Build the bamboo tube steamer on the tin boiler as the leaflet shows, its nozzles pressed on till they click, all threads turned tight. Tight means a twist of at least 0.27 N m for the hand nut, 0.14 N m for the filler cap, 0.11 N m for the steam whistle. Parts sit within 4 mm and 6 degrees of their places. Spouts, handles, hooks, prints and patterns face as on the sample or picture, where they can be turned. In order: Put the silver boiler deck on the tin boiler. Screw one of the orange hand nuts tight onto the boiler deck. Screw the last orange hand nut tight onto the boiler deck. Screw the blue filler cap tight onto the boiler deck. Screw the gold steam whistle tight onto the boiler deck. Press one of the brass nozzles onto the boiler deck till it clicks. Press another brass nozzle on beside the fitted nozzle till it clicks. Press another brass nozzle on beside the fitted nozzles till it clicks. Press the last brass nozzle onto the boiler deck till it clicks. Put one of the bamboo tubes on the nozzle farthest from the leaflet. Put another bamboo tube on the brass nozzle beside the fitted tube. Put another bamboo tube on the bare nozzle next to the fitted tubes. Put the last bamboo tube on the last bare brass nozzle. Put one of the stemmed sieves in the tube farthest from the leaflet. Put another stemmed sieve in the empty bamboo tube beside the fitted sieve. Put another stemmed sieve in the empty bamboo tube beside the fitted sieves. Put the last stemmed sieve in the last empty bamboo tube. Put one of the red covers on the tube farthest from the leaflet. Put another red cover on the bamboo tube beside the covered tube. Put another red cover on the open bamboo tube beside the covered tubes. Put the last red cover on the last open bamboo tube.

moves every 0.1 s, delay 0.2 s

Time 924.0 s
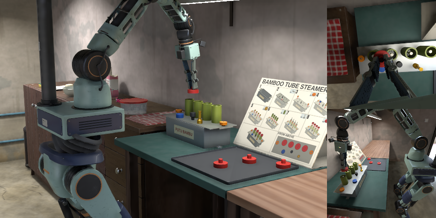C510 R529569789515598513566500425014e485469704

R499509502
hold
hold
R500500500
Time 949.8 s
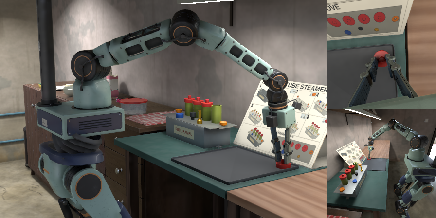C510 R603617659515598514566501425025e517504636

R500500500
hold
hold
hold
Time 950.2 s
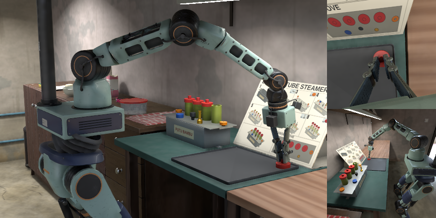C510 R603617659515598514566501425014e517504636

R499488501
R498475504
R493466513
R487466524
R482469535
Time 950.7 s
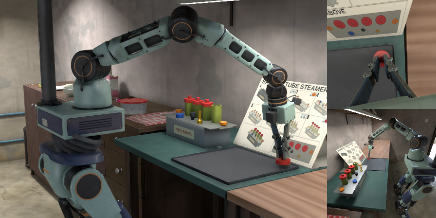C510 R603611659515598514566500425014e515500636

R478475541e488472515
R477481543e489476516
R477482544e489477519
R477483544e489478521
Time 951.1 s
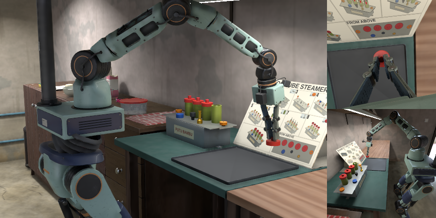C510 R595598673516598514566500425014e510487642

R476483545e489480521
R477483544
R476483545
R476483544
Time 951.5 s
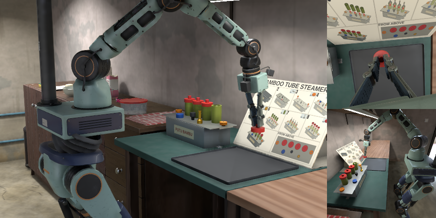C510 R585590693516598514566500425014e504476651

R476483545
R477483545
R477483545
R476483545
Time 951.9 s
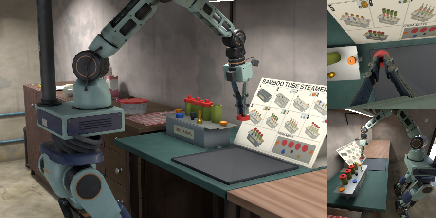C510 R574582712515598514566500425014e499469661

R476484544e490493518
R476483544e491494518
R477484543e492495519
R481491536e495498517
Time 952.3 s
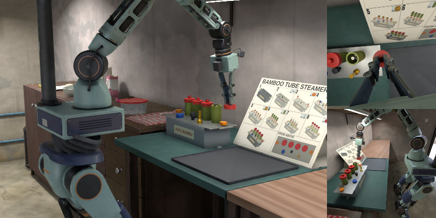C510 R563575732515598514566500425014e494465670

R485499529e498501515
R492507518e502503510
R496511508e504504505
R498509503
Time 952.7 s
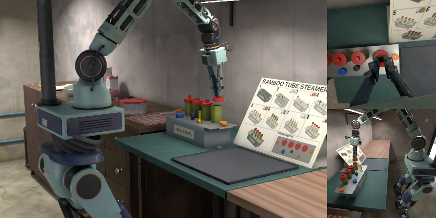C510 R554571749515598514566501425014e491464678

hold
hold
hold
R501501500
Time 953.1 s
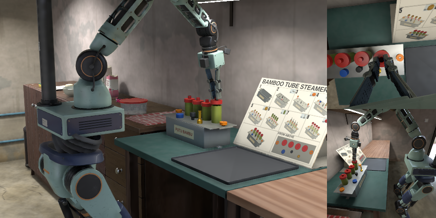C510 R553574751515598514566501425014e492465680

R501503500
R501504500
R500504500
R500504500
R500505500
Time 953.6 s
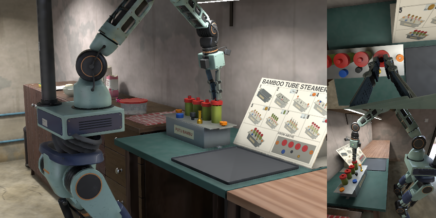C510 R554575751515598514566501425014e493465680

R500505500
R500504500
R500504500
R500505500
